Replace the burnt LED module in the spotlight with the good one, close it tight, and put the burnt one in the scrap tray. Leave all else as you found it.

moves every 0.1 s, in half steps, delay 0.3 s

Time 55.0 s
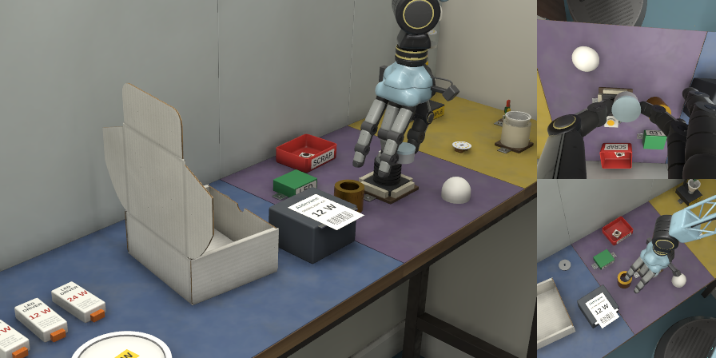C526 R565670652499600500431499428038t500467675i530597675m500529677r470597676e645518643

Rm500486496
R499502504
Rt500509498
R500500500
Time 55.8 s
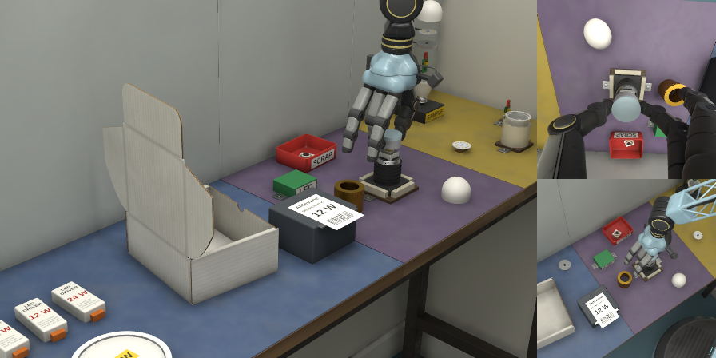C526 R561672663499600500431500428039t500467676i530594676m500529678r470594676e643521650

R500510500
R502508501
R502506501
hold
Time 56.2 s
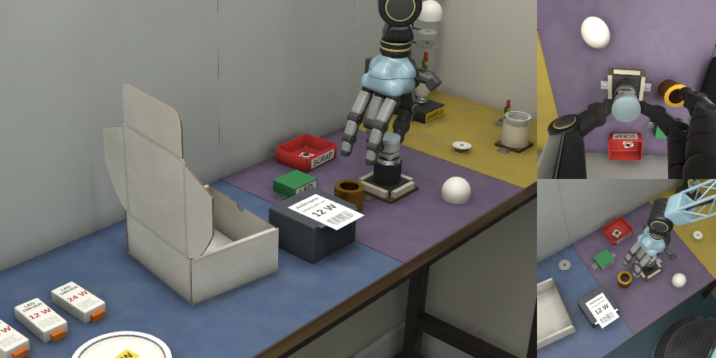C526 R561674662499600500431500428039t500467676i530594676m500529678r470594676e641522651

hold
Rt500506498m500490497
R500500500500498500500t500502499m500497499
Rt500499500m500501500
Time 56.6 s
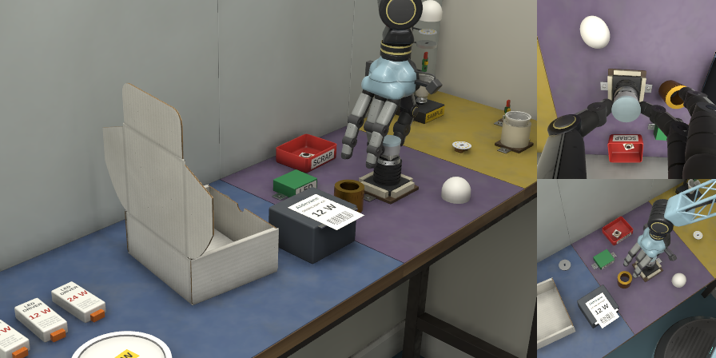C526 R561675662499600500431500428039t500467676i530594676m500529678r470594676e641522652

hold
Rt500499500
R500494500t500499500m500501500
R500470500t500497500i500504498m500504500r500504498
R497446497500494500500t500493500i500512494m500509500r500513494
R481446478500470500500t500490500i500516491m500511500r500517491
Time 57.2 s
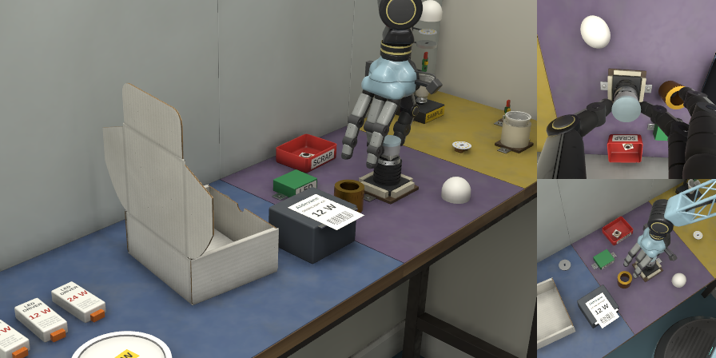C526 R561675662499600500432500427042t500465676i530594676m500531678r470594676e641522651

R463462458500446500500t500489500i500520488m500511500r500516490e502502507
R448488446498432499500t500488500m500511500r500514490e479516533
R444506440498428499500t500488500i500510494m500511500r500513490e461528545
R445526438500428500500t500492500i500507494r500510492e448536553
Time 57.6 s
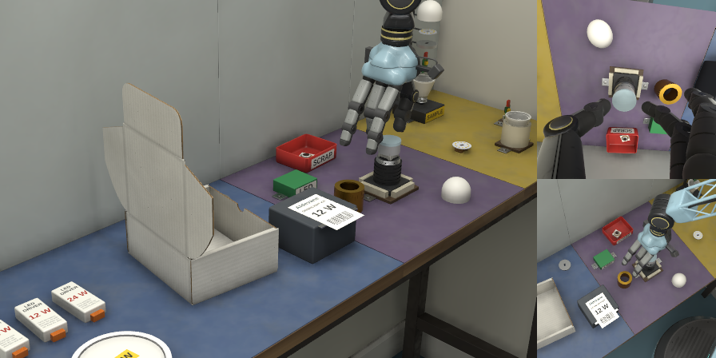C526 R559665659499600500442500418058t500458676i530607669m500540678r470608670e644520648

R447536443500430500500i500506495
R459550452500430500500
R468560462499430502500i500505496
R479556477499430502500r500501499
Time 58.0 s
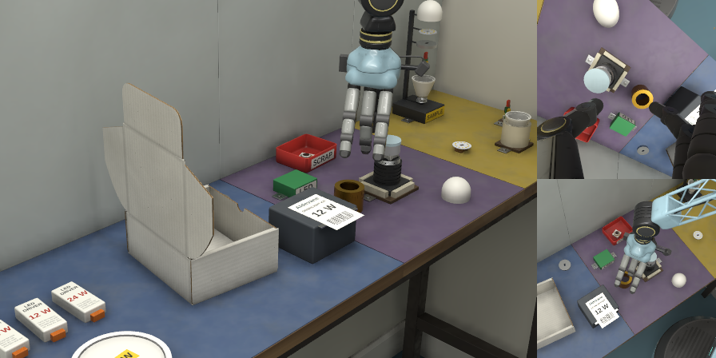C526 R547668647500600500490500400081t500447676i530621660m500551678r470623659e635527658

R489546489497436501500
R497526497499458502500
hold
hold
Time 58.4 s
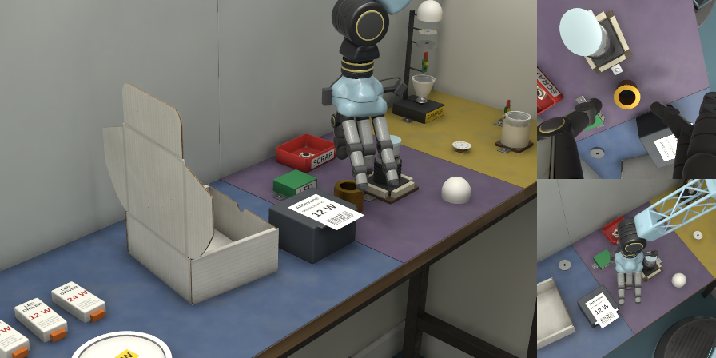C526 R541679641500600500540500408083t500446676i530624658m500552678r470624657e624537670

hold
hold
R500516500t500504500m500496500
R502532501t500507500m500493500
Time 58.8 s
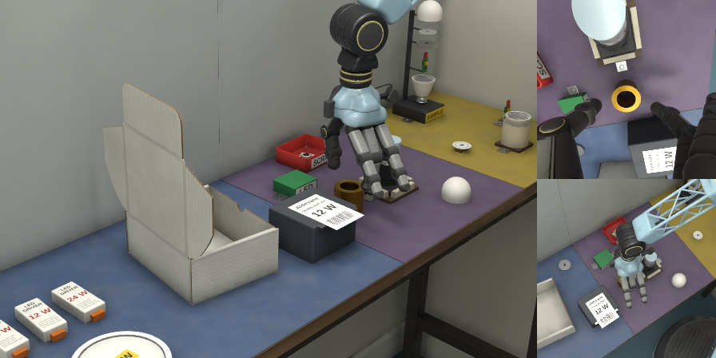C526 R540681641499600500551500414083t500446676i530625657m500552678r470625657e624537671

R502544501t500510500m500490500
R502544501t500512500m500489500
R501532498t500512500m500488500
R500518500t500502500i500499500m500496500
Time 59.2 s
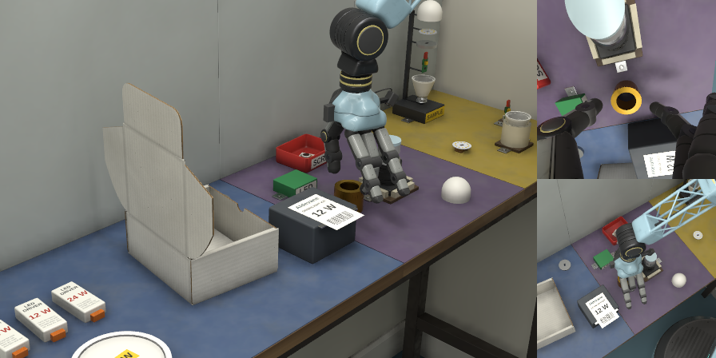C526 R540685641499600499551500414075t500450676i530625657m500548678r470625657e621540672

R500506500t500510498i500497503m500485497r500496504
Rt500518495i500493506m500473492r500493506
Rt500525493i500493506m500465488r500493506
R500500500i500491507r500492506
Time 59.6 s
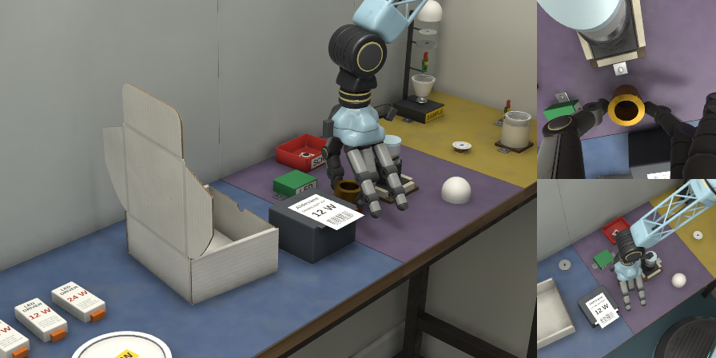C526 R541691641499600499551500414055t500459676i530624658m500538678r470624657e618542673

Rt500524493i500493505m500466488r500492506
Rt500523494i500496503m500466489r500492506
Rt500522495i500499501m500468490r500492505
R500492500r500492505
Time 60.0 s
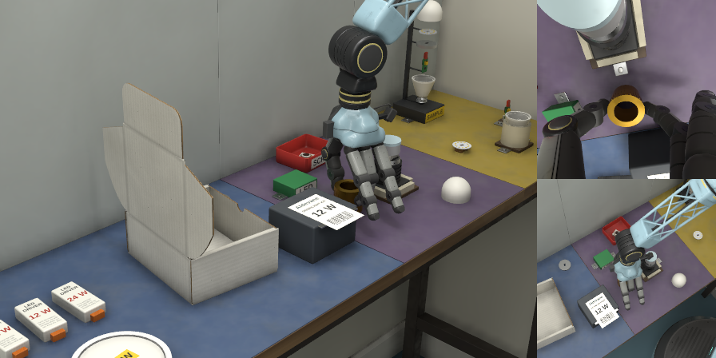C526 R540691641499600499551500414050t500461675i530612668m500535677r470616664e618542673

R502480501500496500500t500521495m500469490r500492505e514498508
R503452503500478500500i500499500r500492504e534492513
R506426507501458498500t500520495m500470491
R513404516500448500500t500519495i500499501m500471491r500496502
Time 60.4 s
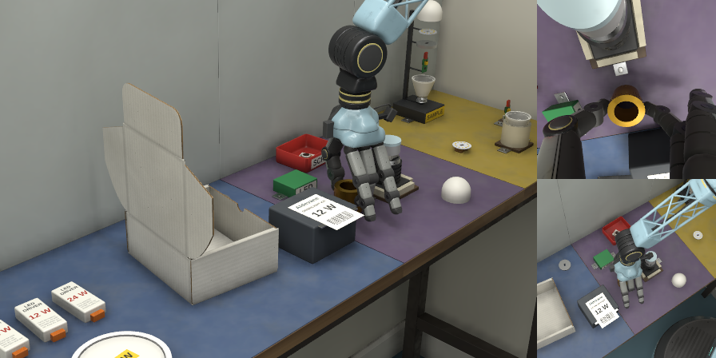C526 R540690641499600499551500414050t500462675i530609670m500535677r470606671e619541673

R523400524498446499500i500495503r500495502
R533410536498450499500e588474504
R538426545501454498500i500498501
R545442551501456498500t500518496i500498501m500472492
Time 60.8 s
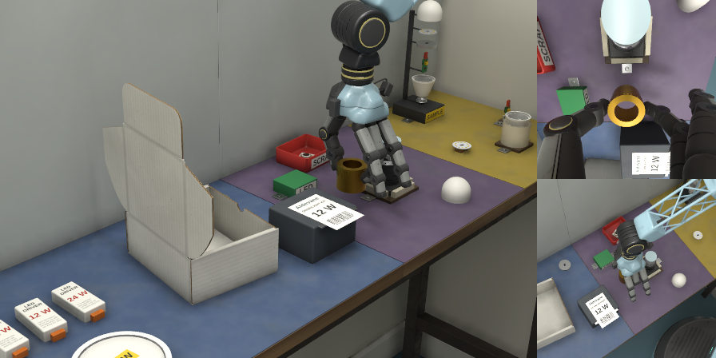C526 R542675643499600500574500432050t500462675i530608670m500536677r470599675e633537675

R552460559500456500500
R555476562498456499500
R550498554499452497500
R537516542501452498500i500498501
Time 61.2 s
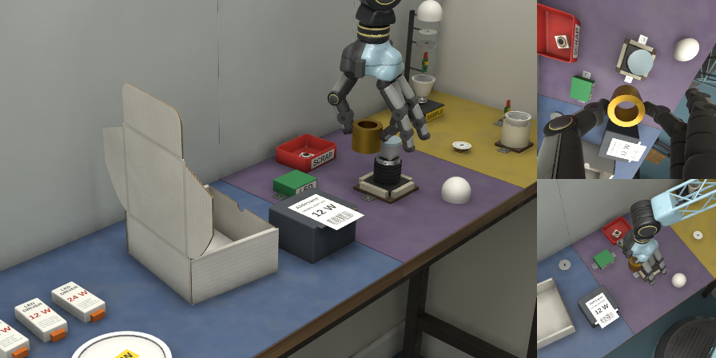C526 R551660652500600500592500461051t500462675i530603673m500536677r470595676e651534677

R520518525500468500500
hold
hold
R498500499
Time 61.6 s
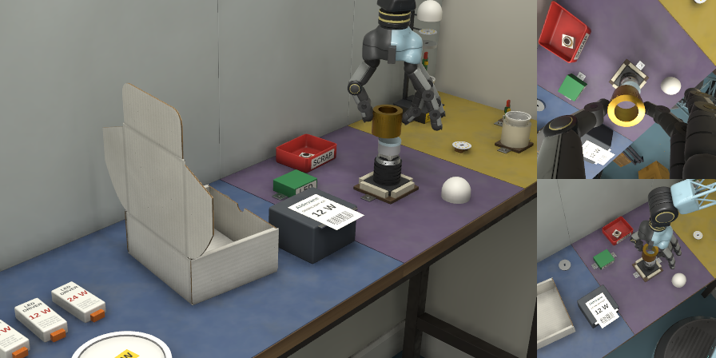C526 R561661662500600499600500493051t500462675i530601674m500536677r470595676e662540685

R500502500
R502506501
R503512499
R503518499
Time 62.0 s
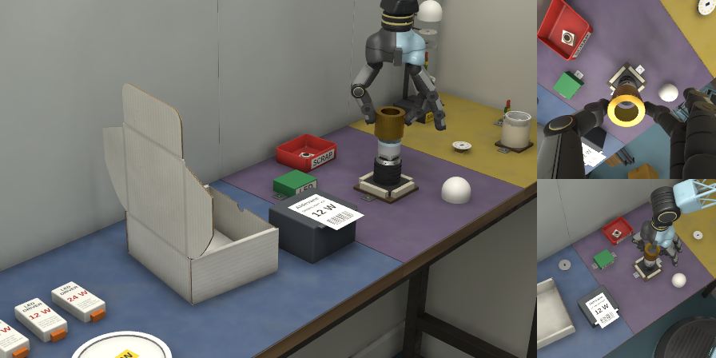C526 R561661662500600499600500495051t500462675i530601674m500536677r470595676e662540686

R500522500
R498528499
R498536499
R500536500
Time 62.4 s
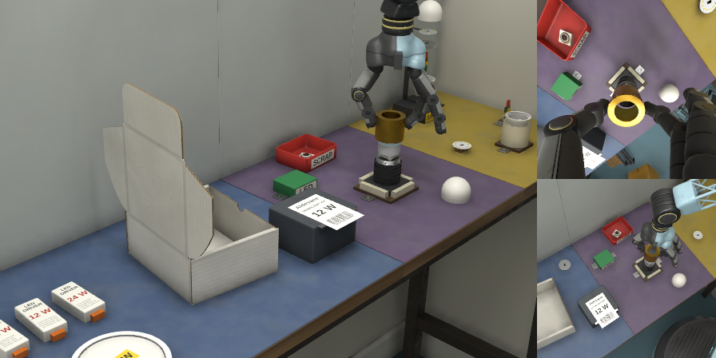C526 R562664662500600499600500495051t500462675i530601674m500536677r470595676e661541686

R502532501
R501522498
R500512500
R500504500
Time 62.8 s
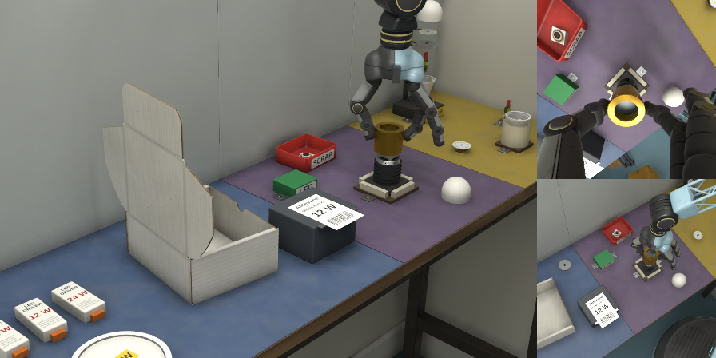C526 R561671662500600499600500495051t500462675i530601674m500536677r470595676e657543689

hold
hold
hold
R499502502501542498500t500522494i500499500m500465488
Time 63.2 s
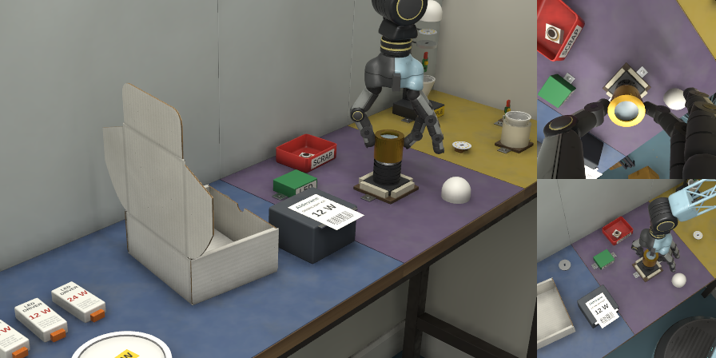C526 R562673662500600499600500495051t500462675i530601674m500536678r470595676e656544689

R499502502501582498500t500523493m500463487
R500502500502602501500t500524493i500498501
R500502500500604500500i500497501
R499502502500606500500e478460436
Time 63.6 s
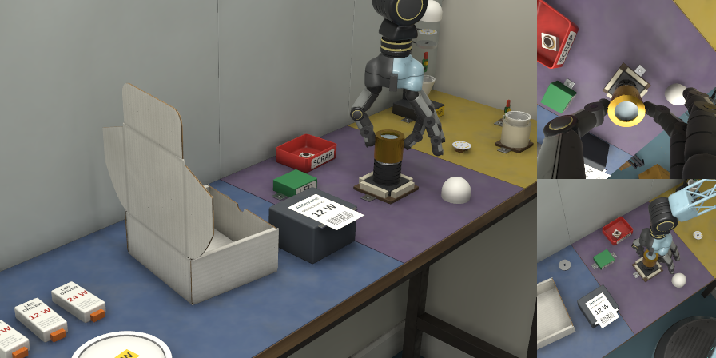C526 R562673662501600499595499468050t500462675i530599674m500536677r470595676e654539684

R499502502500608500500
R500502500500610500500i500498501
R500502500500610500500
R500502500500608500500
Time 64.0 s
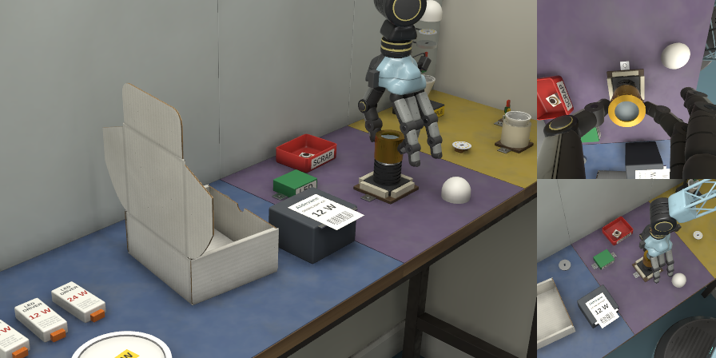C526 R562673662500600499547500412050t500463675i530596676m500536677r470595676e650530670

R500502500501604498500
R500502500501602498500
R500502500500602500500e482486459
R500502500502600501500
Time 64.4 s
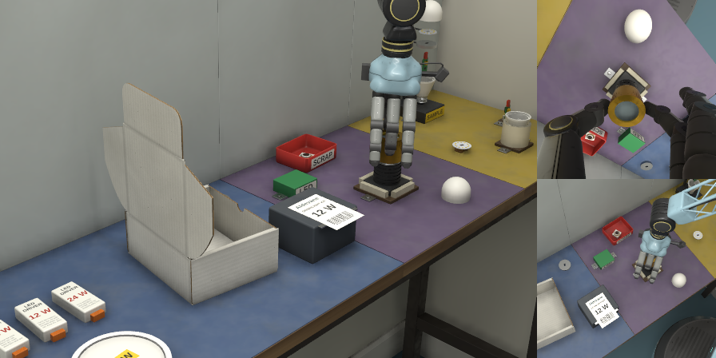C526 R562673662499600500471499404050t500463675i530595676m500536677r470595676e645524657

R500502500502598501500
R498502499500598500500
R498502499500598500500
R500502500501596498500
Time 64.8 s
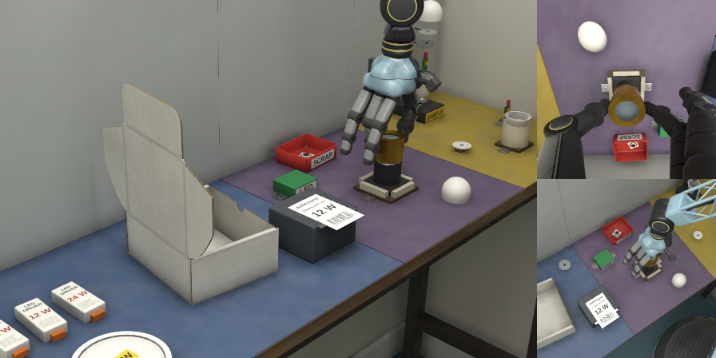C526 R562673662499600500415500447050t500462675i530595676m500536677r470595676e641521648

R498502499501594498500
R500502500500594500500e488496480
R500502500502594501500
R500502500502594501500
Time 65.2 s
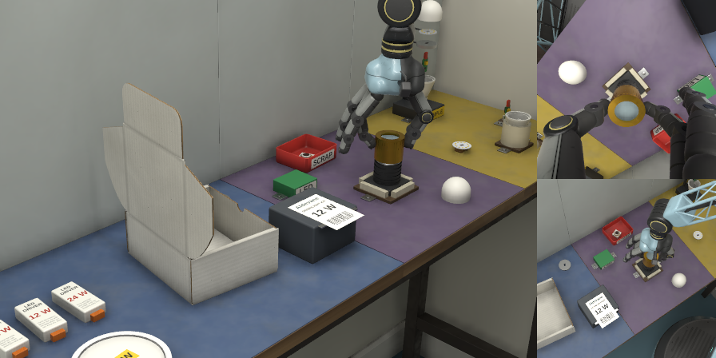C526 R562674662500600500401500514050t500462675i530595676m500536677r470595676e637519641

R498502499501594498500
R498502499500594500500
R500502500500594500500
R500502500500594500500
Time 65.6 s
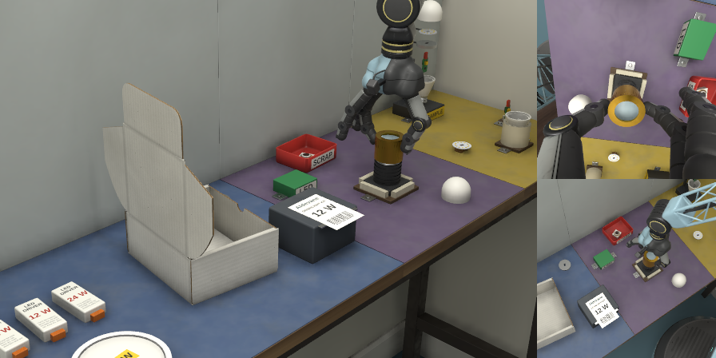C526 R562674662500600501432499573050t500462675i530595676m500536677r470595676e635518637

R497502501501594498500e491502490
R500502500501594498500
R500502500502594501500
R500502500502594501500
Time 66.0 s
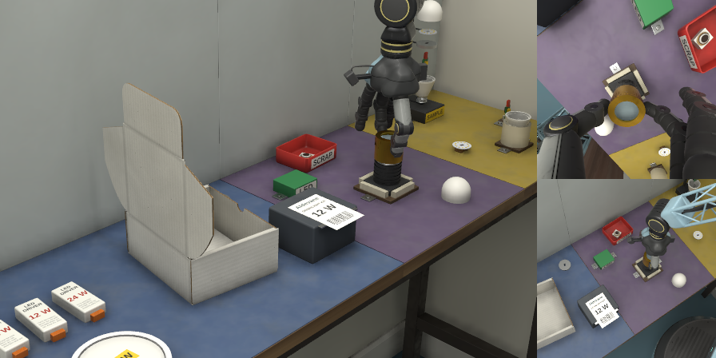C526 R562674662501600500493500600050t500462675i530595676m500536677r470595676e632518633

R500502500500594500500
R499502502500594500500
R499502502500594500500
R500502500501594498500
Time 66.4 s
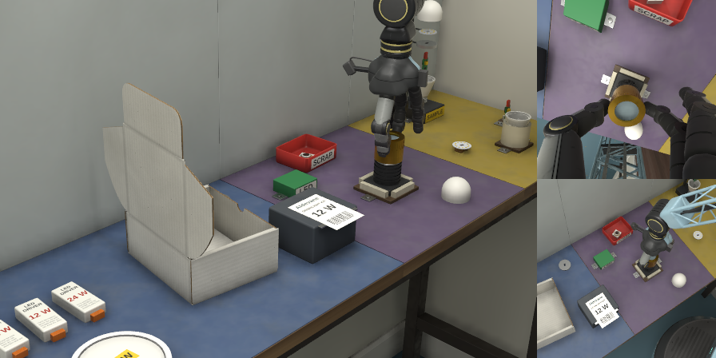C526 R562674662501600500558500582050t500462675i530595676m500536677r470595676e631518630

R500502500501594498500
R500502500503594499500
R500502500502594501500e493500491
R500502500500588500500
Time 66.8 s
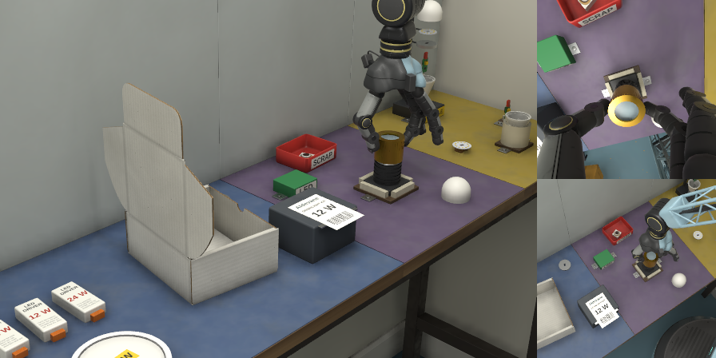C526 R561674662501600499596500527050t500462675i530595676m500536677r470595676e628518626

R500502500500556500500
R500502500
hold
hold
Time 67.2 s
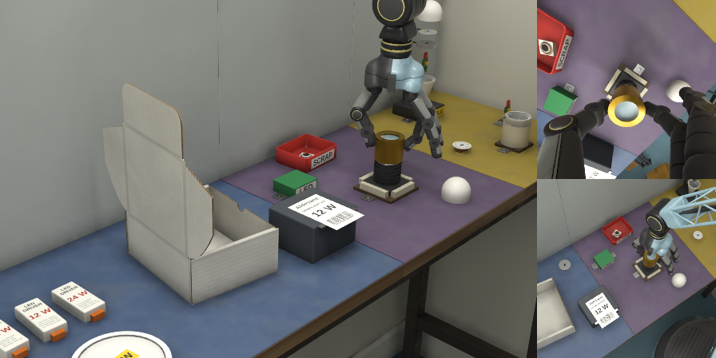C526 R561674662500600499595500470050t500463675i530595676m500536677r470595676e627518624

Rt500512497m500480495
Rt500499500m500499500
Rm500501500
hold
Rt500499500
R500500500500492500500m500501500
R500500500500460500500t500496500m500503500
R500500500500426500500t500496500m500504500
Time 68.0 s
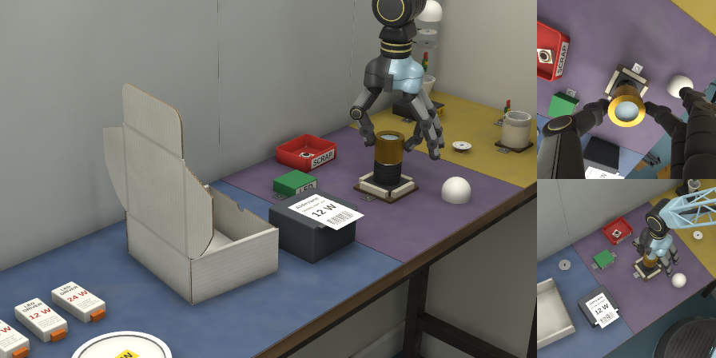C526 R561674662500600500595500469054t500460675i530595676m500538678r470595676e627518624

R499500502500408500500m500503500
R500500500498406499500i500512494m500501500r500512494
R500500500498406499500i500519490r500520489
R500500500500406500500i500519489r500520488
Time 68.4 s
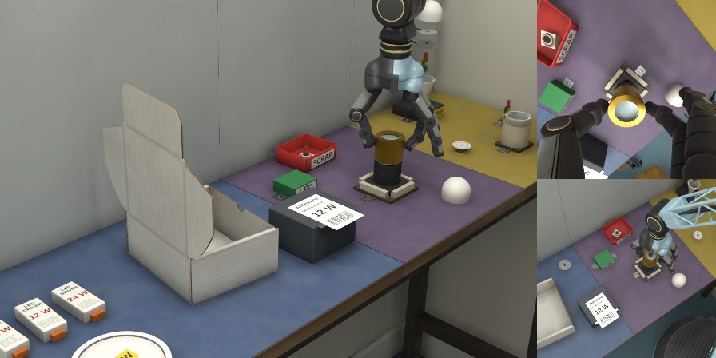C526 R561674662500600500600500504060t500457675i530595676m500541678r470595676e628518626

R500498500500406500500i500513491r500516489
R501498498500406500500r500511491e514500520
R500500500497406501500i500505496r500508494
R502500501497408501500i500505496
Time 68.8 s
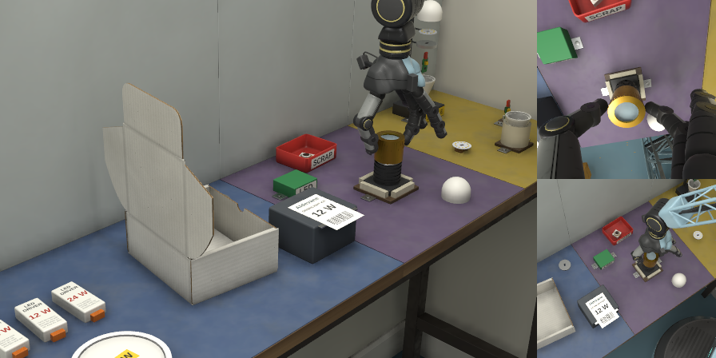C526 R561674662501600500575499566062t500456675i530614666m500542678r470614665e629518628

R500500500498408499500i500505496r500503498
R500500500500406500500i500505495
R500500500500406500500i500505496
R500500500500406500500
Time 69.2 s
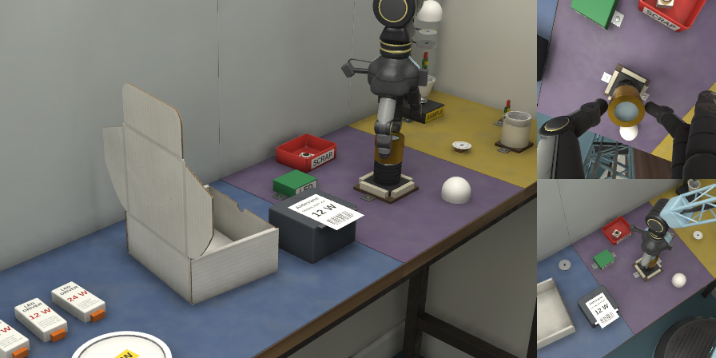C526 R561674662500600500517500599062t500456675i530619662m500542678r470624658e632518633

R500500500498406499500
R500500500498406499500i500504496r500502498
R502500501497406501500e515502527
R500500500499406502500
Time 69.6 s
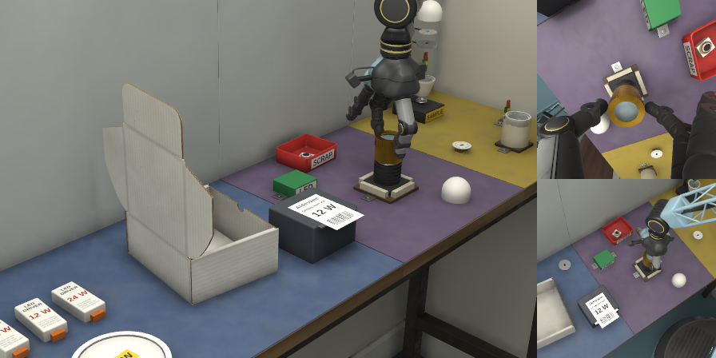C526 R561674662500600501451499587062t500456675i530622660m500542678r470623658e634518636

R499500502500408500500i500504496
R500500500500408500500
R500500500498406499500
R502500501498406499500e517508534
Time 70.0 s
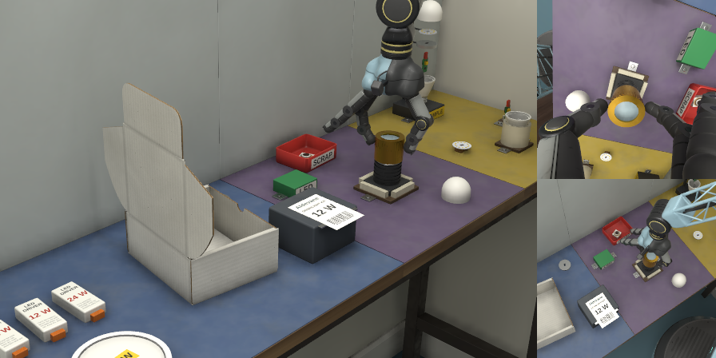C526 R561674662499600501407499537062t500456675i530622660m500542678r470623659e636519640

R500500500500404500500
R500500500500404500500
R500500500500402500500
R499500502498402499500
